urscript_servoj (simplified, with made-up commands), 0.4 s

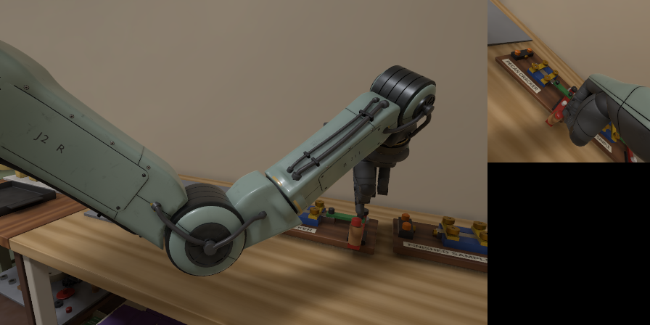R joints 48 42 84 32 -103 -44, 599 -403 124, 0 0 -100, 98 17 0, 0, tips 27 53 96, 23 61 150, 8 52 90, -14 48 80. Torso joints 581. Base. Camera -17 -432 362, 87 43 -24, 44 -90 0
servoj([0.8355, 0.7372, 1.4725, 0.5513, -1.7920, -0.7702])
rq_move(255)
set_thumb([0.027, 0.053, 0.096])
set_index([0.023, 0.061, 0.150])
set_middle([0.008, 0.052, 0.090])
set_ring([-0.014, 0.048, 0.080])
set_torso([0.581])
set_base([0.000, 0.000, 0.0000])

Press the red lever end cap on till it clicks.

servoj([0.8271, 0.7402, 1.4761, 0.5478, -1.7941, -0.7608])
set_thumb([0.028, 0.053, 0.097])
set_index([0.023, 0.058, 0.149])
set_base([0.000, 0.000, 0.0003])
